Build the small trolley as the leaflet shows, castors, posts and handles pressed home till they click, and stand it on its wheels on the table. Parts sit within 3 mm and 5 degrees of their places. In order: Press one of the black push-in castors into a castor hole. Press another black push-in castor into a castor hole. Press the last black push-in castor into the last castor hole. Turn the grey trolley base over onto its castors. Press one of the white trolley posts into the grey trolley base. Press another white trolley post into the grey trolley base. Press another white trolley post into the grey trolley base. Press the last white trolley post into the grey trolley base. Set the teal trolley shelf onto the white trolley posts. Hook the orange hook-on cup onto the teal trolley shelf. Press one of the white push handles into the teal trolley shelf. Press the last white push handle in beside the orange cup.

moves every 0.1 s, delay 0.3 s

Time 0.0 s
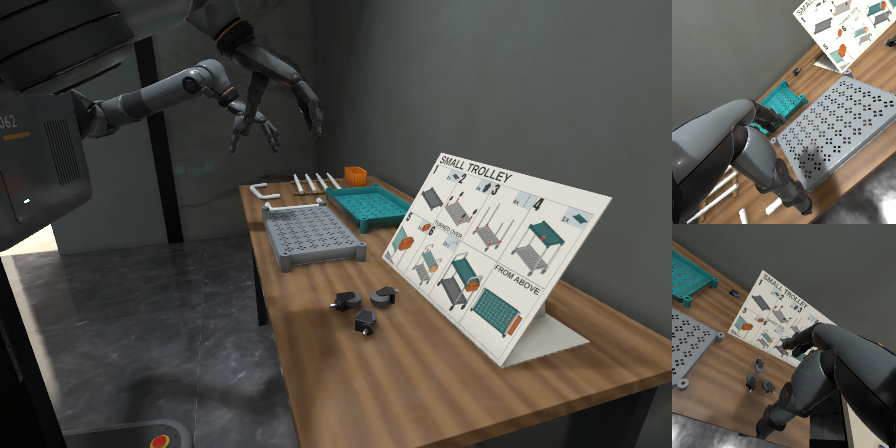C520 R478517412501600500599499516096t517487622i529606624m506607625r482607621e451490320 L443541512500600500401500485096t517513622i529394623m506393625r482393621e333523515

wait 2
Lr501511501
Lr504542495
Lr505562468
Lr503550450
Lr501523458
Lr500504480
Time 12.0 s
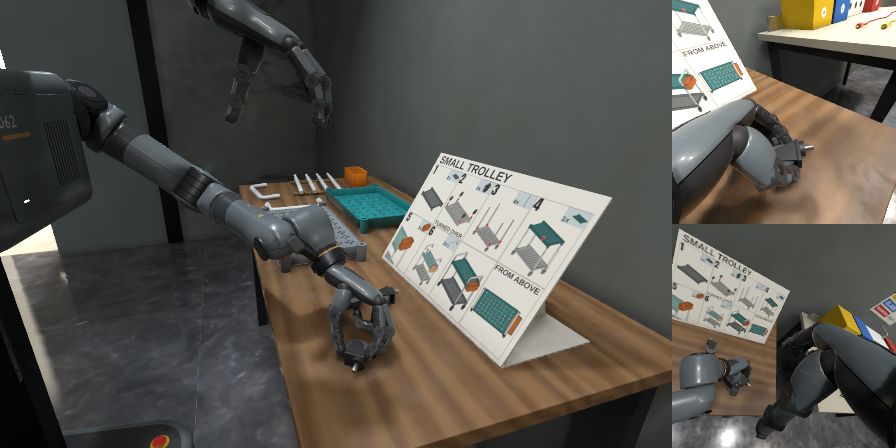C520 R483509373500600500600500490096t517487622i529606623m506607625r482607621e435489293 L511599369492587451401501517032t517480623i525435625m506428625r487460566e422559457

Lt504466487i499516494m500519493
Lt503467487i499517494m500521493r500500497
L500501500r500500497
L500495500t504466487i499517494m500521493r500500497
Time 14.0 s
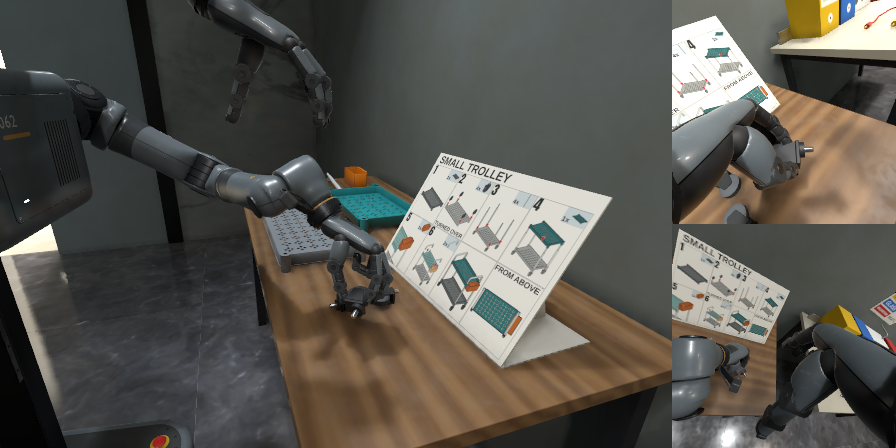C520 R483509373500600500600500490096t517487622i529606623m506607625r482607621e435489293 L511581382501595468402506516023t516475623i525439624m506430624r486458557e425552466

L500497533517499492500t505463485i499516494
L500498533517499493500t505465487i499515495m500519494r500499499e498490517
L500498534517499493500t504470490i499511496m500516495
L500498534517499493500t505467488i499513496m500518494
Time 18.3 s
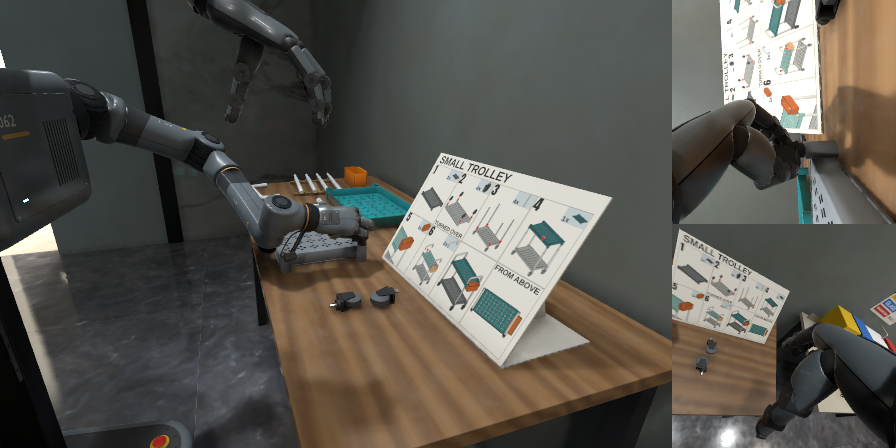C520 R482509373500600500600500490096t517487622i529606623m506607625r482607621e435488293 L516585460545551573411530534022t516475624i525440624m506432625r486457556e412542496

L500512500
Lt506464485i499517493
hold
hold
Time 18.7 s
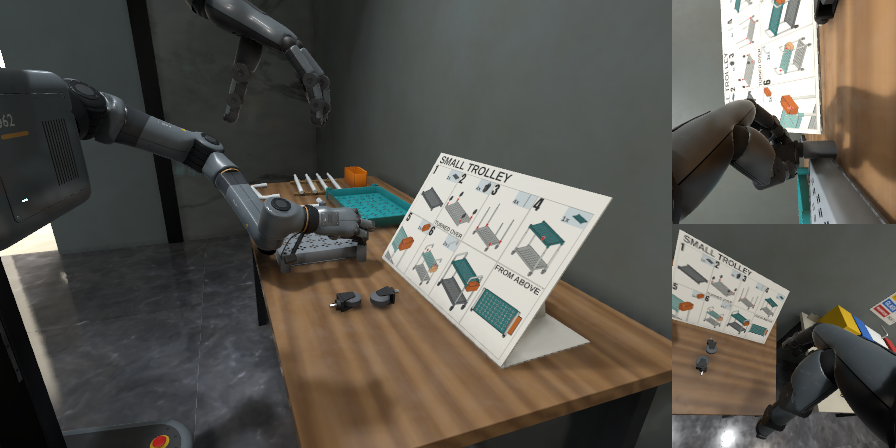C520 R482509373500600500600500490096t517487622i529606623m506607625r482607621e435488293 L516585460545550574411531534021t515473623i525440624m506431625r486457556e412543495

L499508500
L499505500
L500502500
L500499499e502495502
L500496499
L500493500
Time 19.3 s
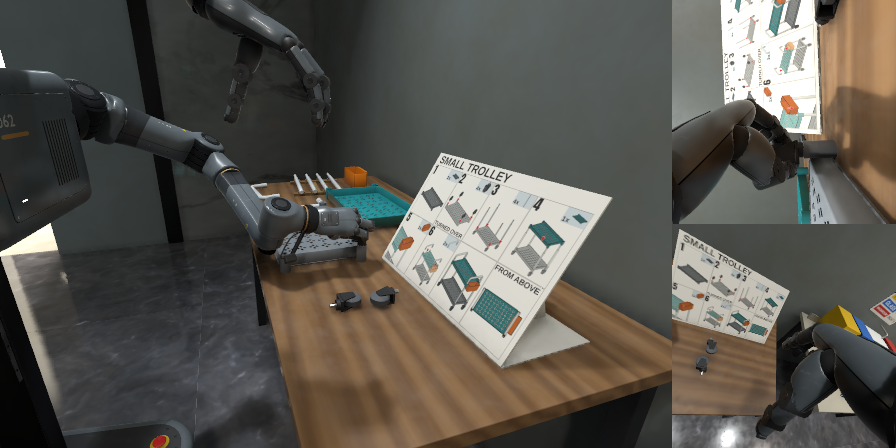C520 R482509373500600500600500490096t517487622i529606623m506607625r482607621e435489293 L516585460545551573411531533021t515473623i525440624m506431625r486457556e412543495

hold
hold
hold
hold
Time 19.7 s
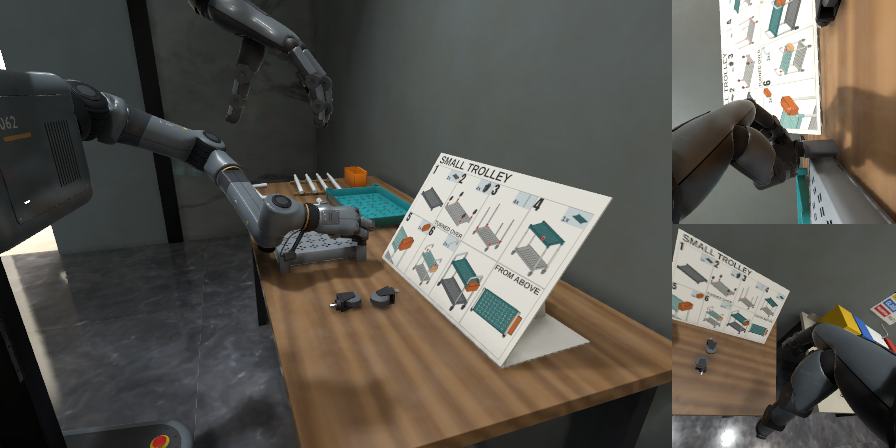C520 R483509373500600500600500490096t517487622i529606623m506607625r482607621e435489293 L516584459545552573411530534021t516474623i525440624m506432625r486457556e413542496

L500502499
L500505499t503472490i499513495m500514494
L500504500t501490498i500504499m500505499
Lt500501500i500499500m500499500
L499500500t500501500i500499500
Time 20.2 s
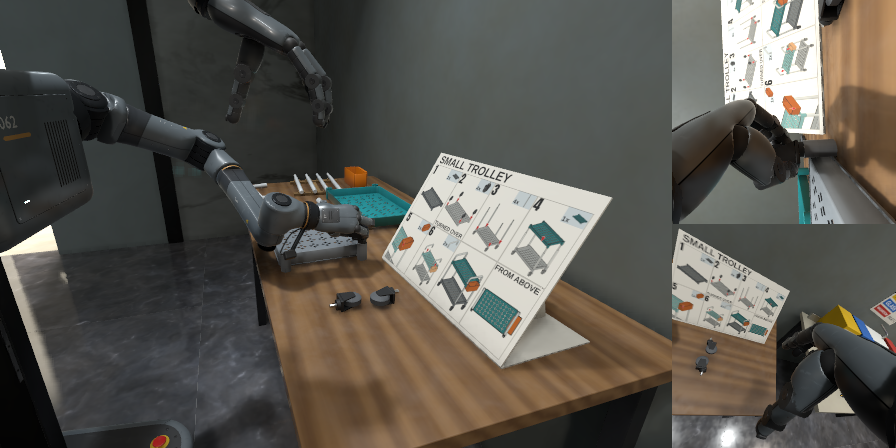C520 R483509373500600500600500490096t517487622i529606623m506607625r482607621e435489293 L516584459545551573411530534021t516474623i525440624m506432625r486457556e413541496

Lt500501500i500498500m500499500
Lt500501500i500498500m500499500
Lt500504499i501492500m500495499r500501502
Lt501510500i502484500m500490499r500502506
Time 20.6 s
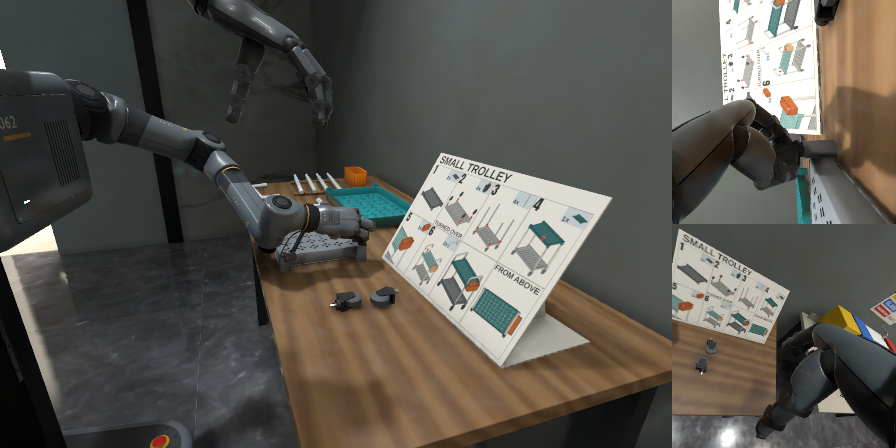C520 R483509373500600500600500490096t517487622i529606623m506607625r482607621e435489293 L516585459545551573411530534025t516476623i525438624m506430626r486457556e413542496

Lt501511500i502483500m500489499r500503506
Lt501507500i501490500m500495499r500502506
Lt500502500r500501505
Lm500502500r500500504
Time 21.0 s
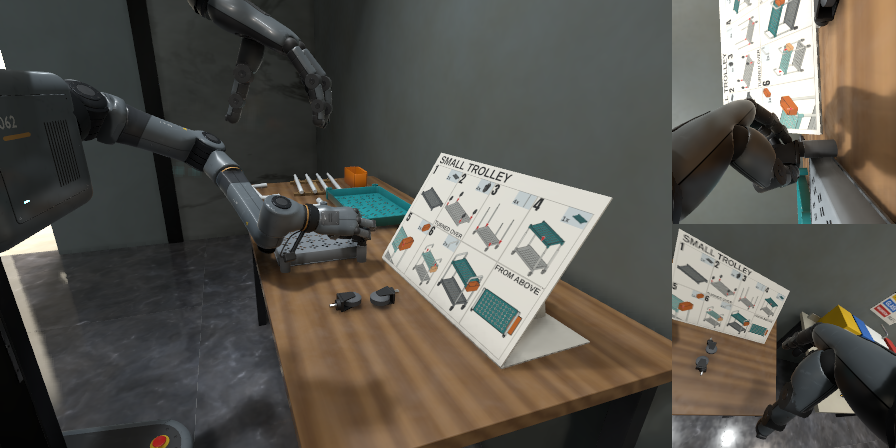C520 R483509373500600500600500490096t517487622i529606623m506607625r482607621e435489293 L516585459545551573411530534037t516481623i526430624m506424625r487458558e413542496

L499498499t500502500i500498500m500499500
L495487492t500504500i500496500m500497500
L491475484t500502500i500498500
L488469478t500504500i500496500m500496500
